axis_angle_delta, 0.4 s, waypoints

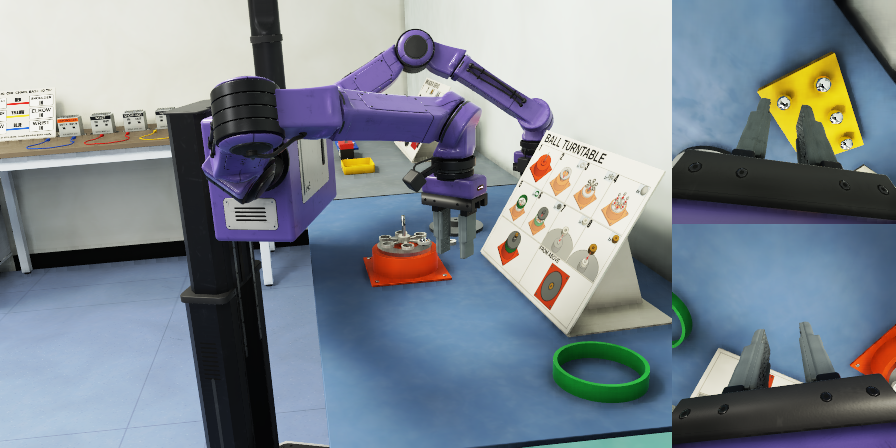R 441 -261 1012, 0 0 -100, -89 46 0, 34. L 583 374 914, 0 0 -100, 77 -64 0, 30. Base. Camera 533 -1302 1385, -26 92 -30, 97 25 -7

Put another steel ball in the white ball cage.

right position: 0.0 0.0 0.0
left position: 0.0 0.1 -2.8; rotation: 0.86 -0.52 -0.01 0.5
base: 0.0 0.0 0.0
